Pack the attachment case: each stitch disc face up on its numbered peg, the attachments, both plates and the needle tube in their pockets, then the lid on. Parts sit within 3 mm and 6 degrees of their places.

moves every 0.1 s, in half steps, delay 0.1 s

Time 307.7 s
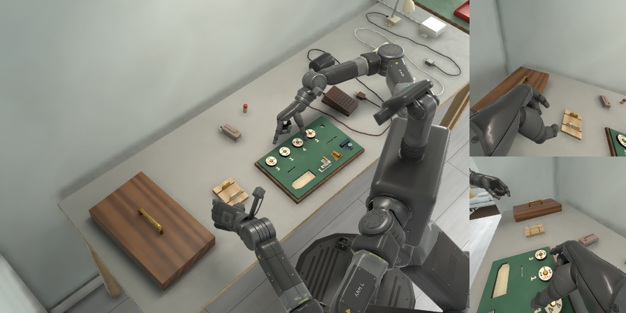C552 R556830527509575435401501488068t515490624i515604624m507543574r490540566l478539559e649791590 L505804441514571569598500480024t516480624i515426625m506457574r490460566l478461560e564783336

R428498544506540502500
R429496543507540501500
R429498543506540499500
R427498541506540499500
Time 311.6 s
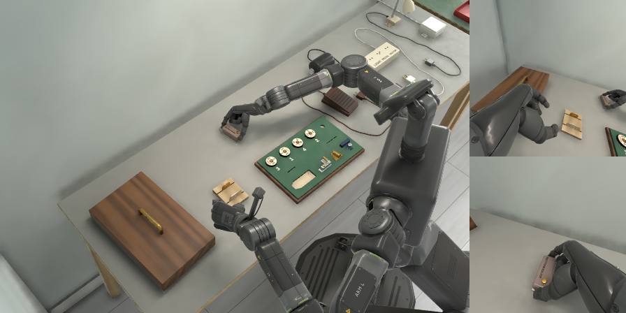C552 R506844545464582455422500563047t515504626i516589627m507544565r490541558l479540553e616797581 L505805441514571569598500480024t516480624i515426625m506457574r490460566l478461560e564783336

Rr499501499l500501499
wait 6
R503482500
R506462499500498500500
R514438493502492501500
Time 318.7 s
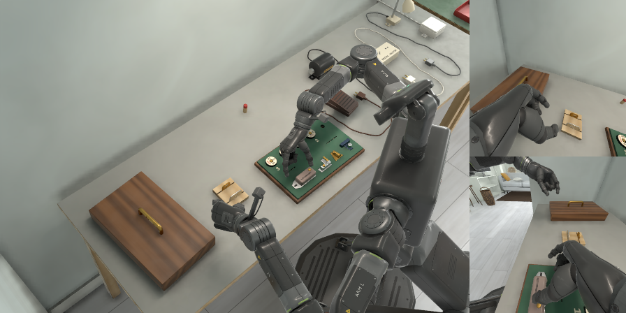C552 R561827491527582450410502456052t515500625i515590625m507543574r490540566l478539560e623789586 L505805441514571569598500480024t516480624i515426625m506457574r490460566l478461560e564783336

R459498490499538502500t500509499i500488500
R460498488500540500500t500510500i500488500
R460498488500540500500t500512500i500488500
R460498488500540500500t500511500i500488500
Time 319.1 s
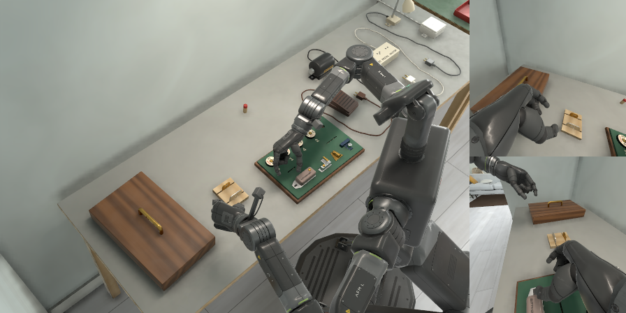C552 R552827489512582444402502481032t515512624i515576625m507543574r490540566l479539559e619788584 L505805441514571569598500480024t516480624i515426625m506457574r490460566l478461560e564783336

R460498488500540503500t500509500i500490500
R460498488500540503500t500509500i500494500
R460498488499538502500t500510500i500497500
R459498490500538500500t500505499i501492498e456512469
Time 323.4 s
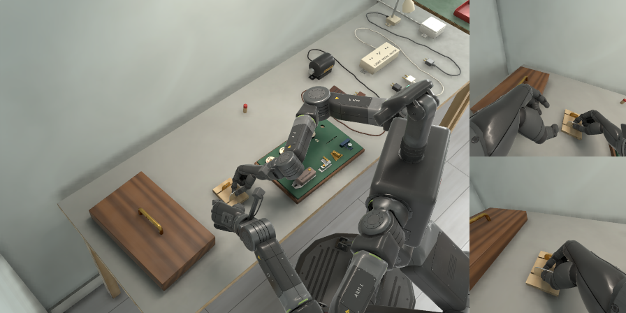C552 R510838474456582462434500575000t515541624i516554625m506543571r490540563l479539557e581803545 L504805440514571569598500480024t516480624i515426625m506457574r490460566l478461560e564783336

Rt501507497m500500497r500500497l500500498
hold
Rm500500497r500501497l500500498
hold
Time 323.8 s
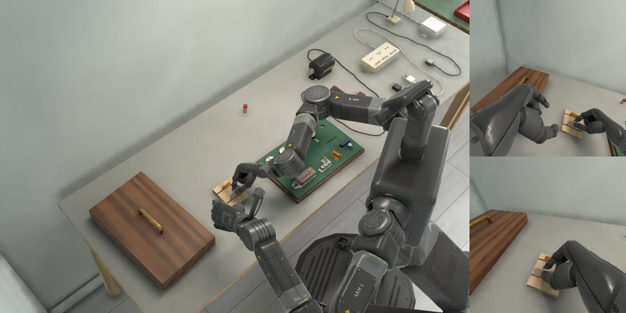C552 R510836474456582462434499575000t515541624i516554625m506544567r490540560l479539554e581802545 L504805440514571569598500480024t516480624i515426625m506457574r490460566l478461560e564783336

Rm500500497l500501498
R503488503
R506474505500498500500t502507498m500501498r499501499l500501499e498482506
R512464510500490500500e504476521
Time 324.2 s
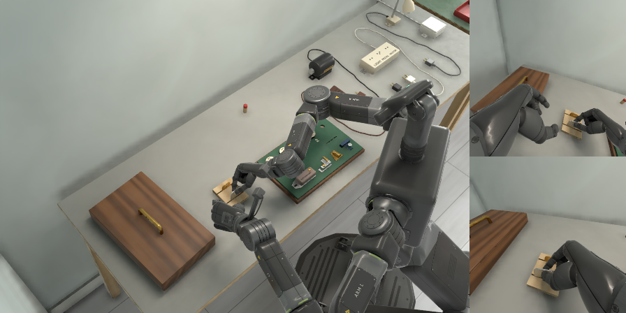C552 R511836474456582462434499575000t515541623i516554625m506544565r490541557l479540552e581802545 L504805440514571569598500480024t516480624i515426625m506457574r490460566l478461560e564783336

R520464516500480500500e514478540
R528474526500472500500r500501499l500501499e528484557
R534484531500466500500e542488568
R537492533500460500500e551490570
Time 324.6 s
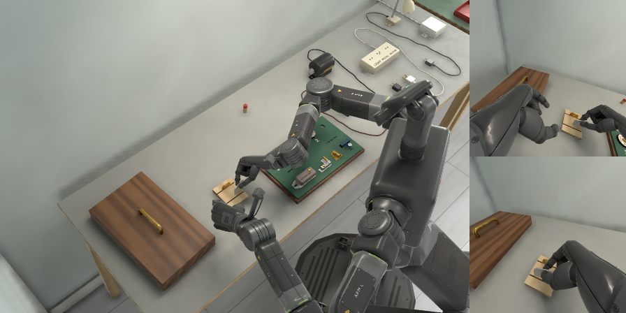C552 R514829477461582458425499567000t515541624i516554625m506545563r490542557l478541551e583798553 L504805440514571569598500480024t516480624i515426625m506457574r490460566l478461560e564783336

R540496533499458502500e555492571
R540498533499460502500e556490567
R540498533500460500500
R539496532500460500500
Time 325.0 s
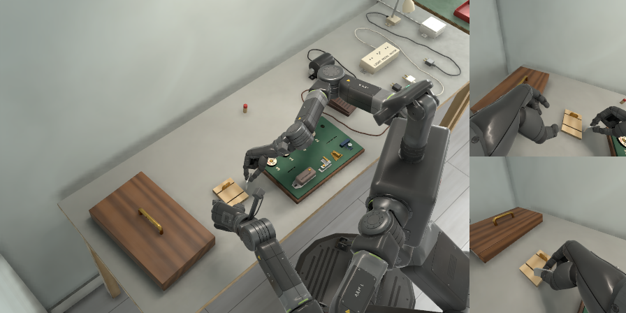C552 R522829483474582449410499543000t515541624i516554625m506545563r490542556l478541551e595796567 L505805441514571569598500480024t516480624i515426625m506457574r490460566l478461560e564783336

R539498532498458499500
R539500532498458499500
R539498532500460500500
R539498532500460500500
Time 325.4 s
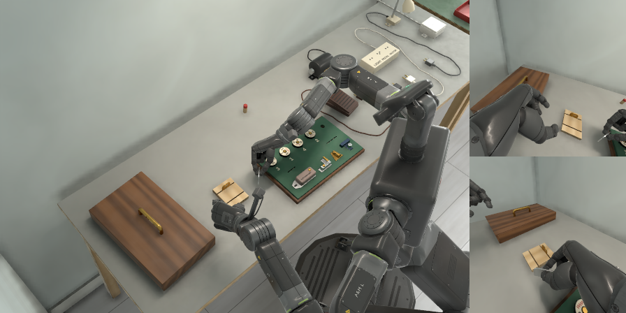C552 R531829489490582443401499516000t515541624i516554625m506545563r490542556l478541551e606792577 L505805441514571569598500480024t516480624i515426625m506457574r490460566l478461560e564783336

R539498532500460500500e544468528
R539496532499460502500
R539496532499460502500
R539500532500458500500
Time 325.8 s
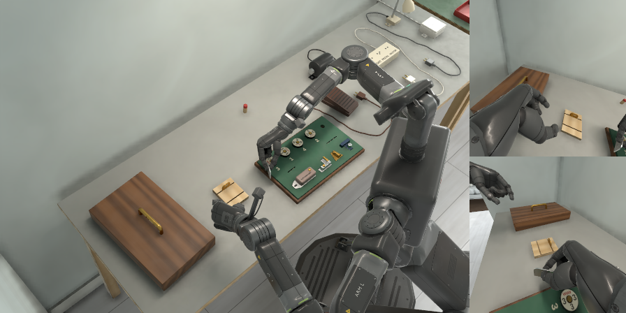C552 R539829495506582443401499488000t515541624i516554625m506545563r490542556l478541551e615787583 L504804440514571569598500480024t516480624i515426625m506457574r490460566l478461560e564783336

R538498529500458500500
R540498527500458500500
R540496527499458502500
R540498527499458502500
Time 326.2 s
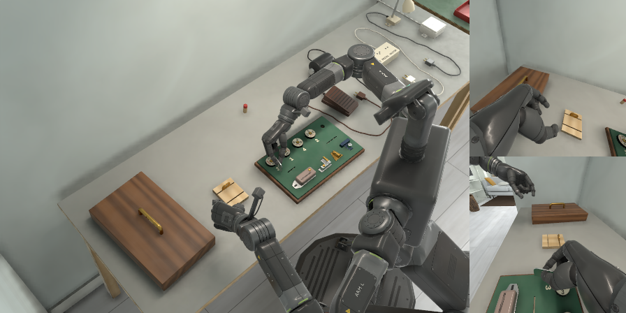C552 R547829501522582447408499461000t515541624i516554625m506545563r490542556l478541551e621789585 L504805441514571569598500480024t516480624i515426625m506457574r490460566l478461560e564783336

R540498530498458499500
R540498527500460500500
R540498527500460500500
R540498527500460500500
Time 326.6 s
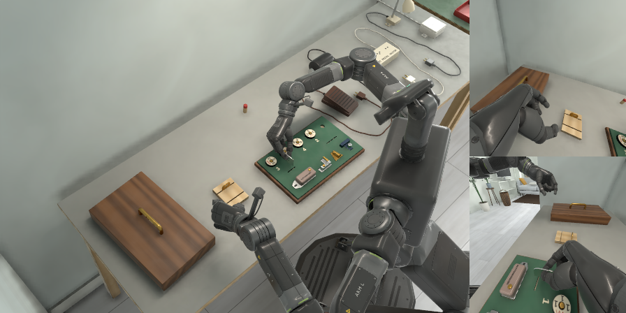C552 R555829507536582454423498436000t515541624i516554625m506545563r490542556l478541551e623792585 L504805441514571569598500480024t516480624i515426625m506457574r490460566l478461560e564783336

R540498527500458500500
R540498527500458500500e491498498
R540498527500458500500e490496497
R540496527500460500500e491496498
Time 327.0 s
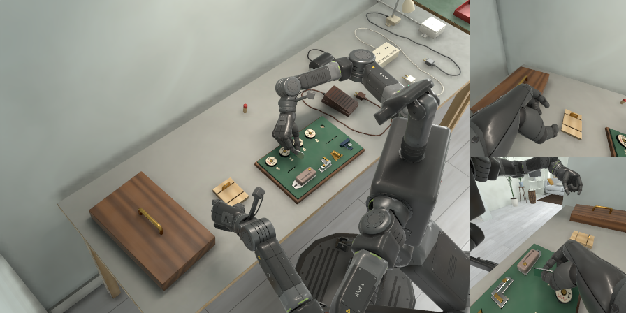C552 R564829513547582466444498417000t515541624i516554625m506545563r490542556l478541551e622793585 L504805441514571569598500480024t516480624i515426625m506457574r490460566l478461560e564783336

R541498526498460499500
R543498527498460499500
R541498526500460500500
R541498526500460500500
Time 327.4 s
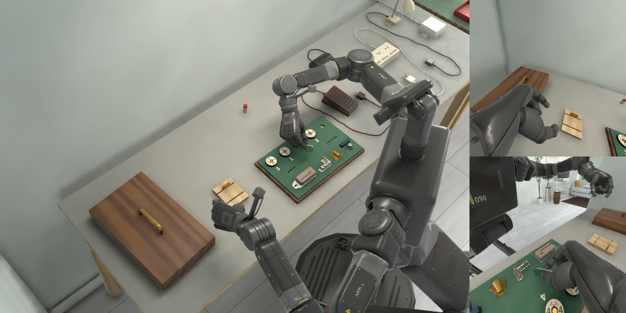C552 R572829519554581480470497405000t515541624i516554625m506545563r490542556l478541551e620793584 L505805441514571569598500480024t516480624i515426625m506457574r490460566l478461560e564783336

R541498526500458500500
R543498527500458500500
R543498527500460500500e494494498
R543498527500460500500e496492499
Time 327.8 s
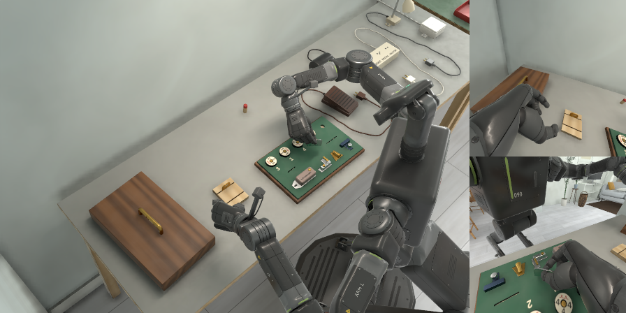C552 R580828525557582496499497400000t515541624i516554625m506545563r490542556l478541551e619793583 L505805441514571569598500480024t516480624i515426625m506457574r490460566l478461560e564783336

R543498527500460500500e497494500
R543498527500460500500e496496499
R543498527500460500500e499484502
R541498526500462500500e500472503
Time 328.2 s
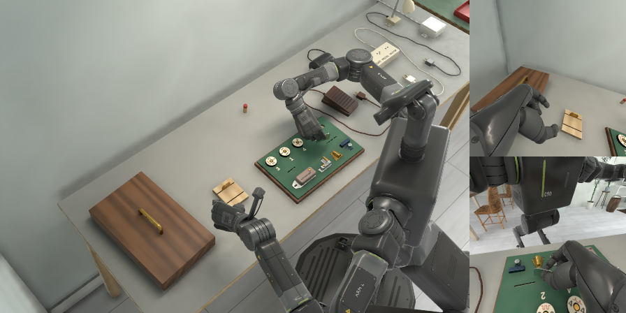C552 R589829531556582512526496404000t515541624i516554625m506545563r490542556l478541551e619792584 L505805441514571569598500480024t516480624i515426625m506457574r490460566l478461560e564783336

R539500524500464500500e500468503
R533506519501470498500e500474503
R525518513500476500500e499480502
R516524508498484499500e497486500
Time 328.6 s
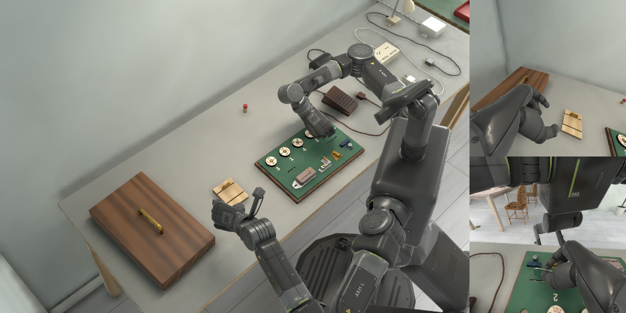C552 R596829536551582526550496413000t515541624i516554625m506545563r490542556l478541551e620787585 L505805441514571569598500480024t516480624i515426625m506457574r490460566l478461560e564783336

R511524506e497492500
R505516504500498500500e497496500
hold
hold
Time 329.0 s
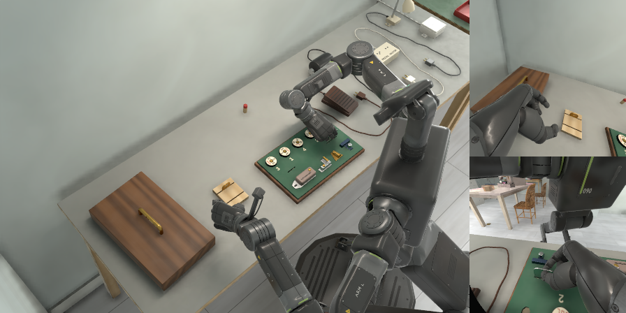C552 R598834537550581529556496417000t515541624i516554625m506545563r490542556l478541551e619785585 L505805441514571569598500480024t516480624i515426625m506457574r490460566l478461560e564783336

R503498500
hold
hold
R504498501490500510500
R509496502478498521500
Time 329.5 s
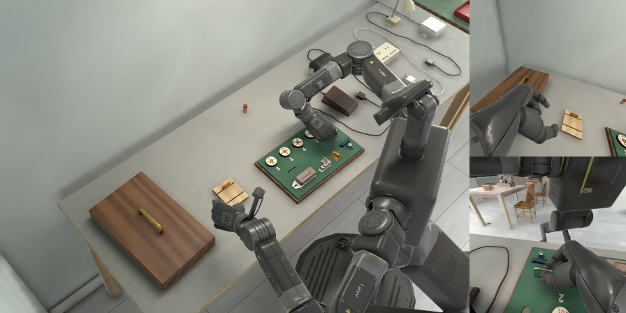C552 R598834537549582529556496417000t515541624i516554625m506545563r490542556l478541551e619785585 L504805441514571569598500480024t516480624i515426625m506457574r490460566l478461560e564783336

R513496503473498527500
R512498502474498525500
R507502501485498516500
R504506501493500505500
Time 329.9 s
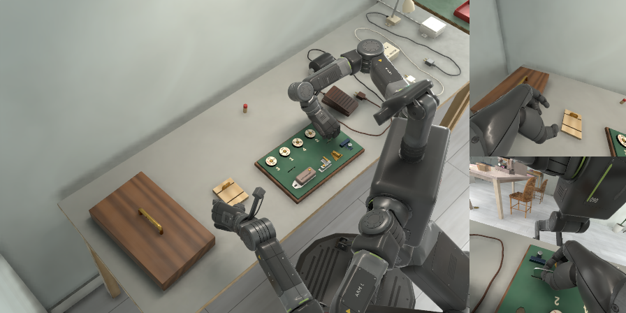C552 R599834537534593514558491419000t515541624i516554625m506545563r490542556l478541551e628785588 L505804441514571569598500480024t516480624i515426625m506457574r490460566l478461560e564783336

R499506502
R497504503500500500500
R499500504
R498500506
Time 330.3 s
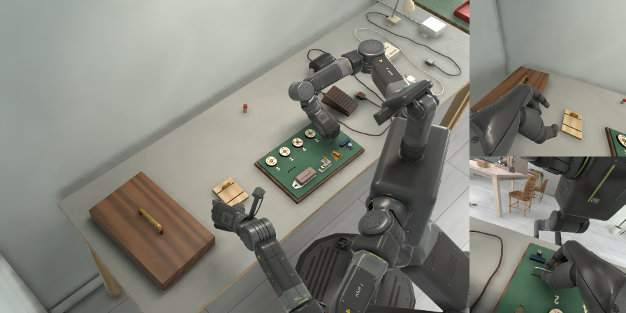C552 R599836537533593514559491419000t515541624i516554625m506545563r490542556l478541551e630786588 L505805441514571569598500480024t516480624i515426625m506457574r490460566l478461560e564783336

R496500507
R496500507
R502500504
R507502501
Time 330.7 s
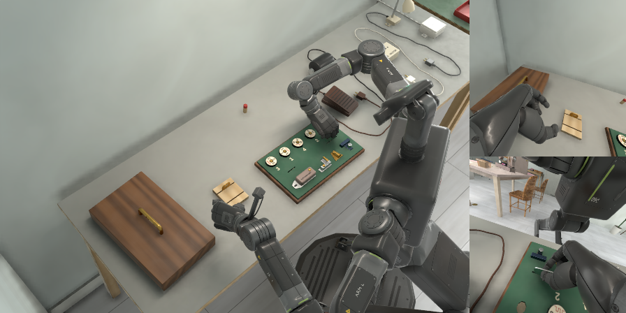C552 R598836539533593514559491419000t516541624i516554625m506545563r490542556l478541551e630786588 L505805441514571569598500480024t516480624i515426625m506457574r490460566l478461560e564783336

R513502500503500497500
R513502500505500494500
R508502499509500492500
R503504497512500489500
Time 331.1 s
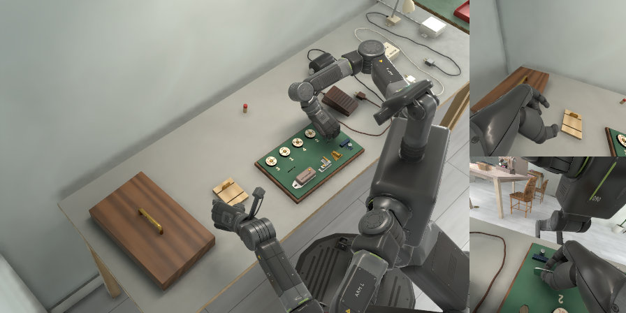C552 R600836539536592516558491419000t516541624i516554625m506545563r490542556l478541551e630786588 L505805441514571569598500480024t516480624i515426625m506457574r490460566l478461560e564783336

R497504495515500484500e463498488
R494506492515500481500
R492506494515500484500
R495506493514500486500
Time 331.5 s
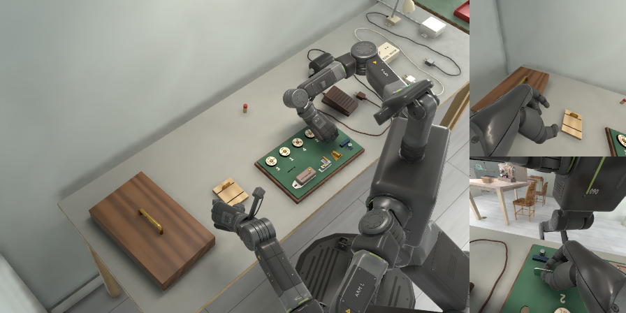C552 R599838538546585525557493418000t515541624i516554625m506545563r490542556l478541551e624786586 L505805441514571569598500480024t516480624i515426625m506457574r490460566l478461560e564783336

R498502496t502507498r500501500
R501500498503500497500
hold
hold
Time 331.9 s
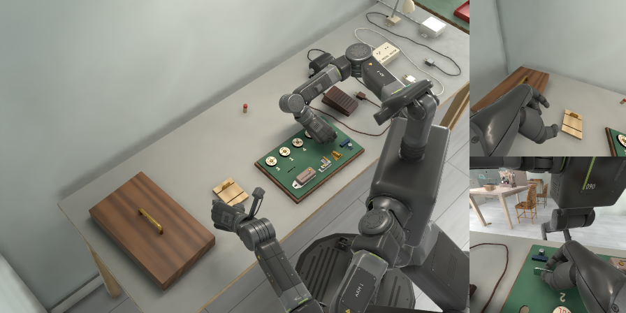C552 R599838537550582529557494418000t516541624i516554625m506545563r490543556l478541551e619787584 L504805441514571569598500480024t516480624i515426625m506457574r490460566l478461560e564783336

R502500501t502505499i501494498
R502504501t502504499i501495498m500500501r500500501l501500501
Rt501503499i501496499m500500502r500499502l501500502
R503502500t500503499i500498499
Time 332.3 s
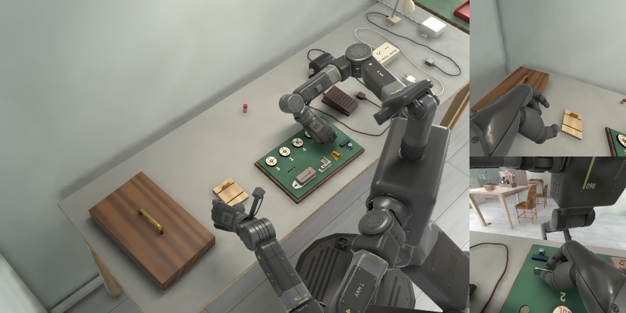C552 R599839537550582529557494418000t516540624i517554625m506545564r490543557l478541551e619787584 L505805441514571569598500480024t516480624i515426625m506457574r490460566l478461560e564783336

Rt500501500i500499500m500500499r500500499l500500499
Rt500499500i499500500
Rt500499500i500501500
Rt500498500i500502500
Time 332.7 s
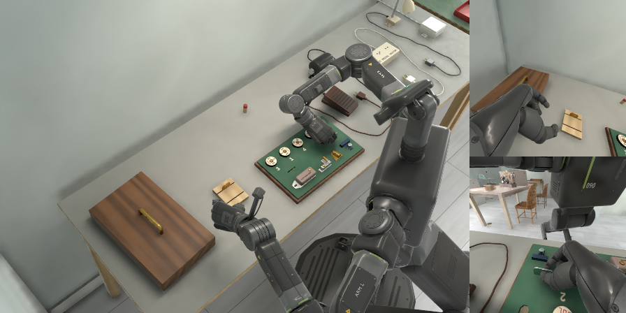C552 R599839537550582529557494418000t516539624i516555626m506545564r490543557l478541551e619788584 L505805441514571569598500480024t516480624i515426625m506457574r490460566l478461560e564783336

Rt500498500i500503500
Rt499494500i499506500m500500501r500500501l500500501
Rt499493500i499506500m500498504r500499502l501498503
Ri499505500m500498505r500498506l500498505
